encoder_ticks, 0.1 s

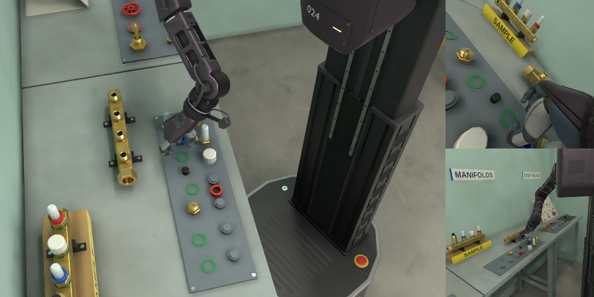R joints 45 48 -111 109 -5 -69 117, 357 -183 36, 0 0 -100, 97 -23 0, 22, tips 13 16 90, 14 64 91, 5 36 62, -8 34 55, -18 33 50. Torso joints 851. Base. Camera 786 499 1123, -38 -46 -80, -77 63 0
2565,2597,789,3292,1994,1266,3378,22,13,16,90,14,64,91,5,36,62,-8,34,55,-18,33,50,851,0,0,2048

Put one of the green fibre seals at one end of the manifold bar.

2562,2596,789,3289,1992,1267,3380,22,13,15,90,13,63,92,5,37,63,-8,34,56,-18,33,51,851,0,0,2048
